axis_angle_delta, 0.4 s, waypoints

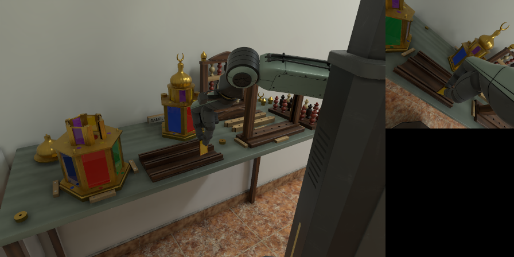R 163 334 90, 0 1 -100, 79 61 1, 0, tips 20 46 148, 23 63 150, 8 53 76, -14 50 68. Base. Camera -457 284 423, 89 12 -43, 13 -99 -1

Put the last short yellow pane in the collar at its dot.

position: -4.4 7.2 5.9; rotation: 0.08 -0.08 0.99 6.1; gripper: 0.0; thumb: 0.1 0.9 -0.3; index: 0.1 -1.0 -0.4; middle: 0.0 0.0 0.0; ring: 0.0 0.0 0.0
base: 0.0 0.0 0.0
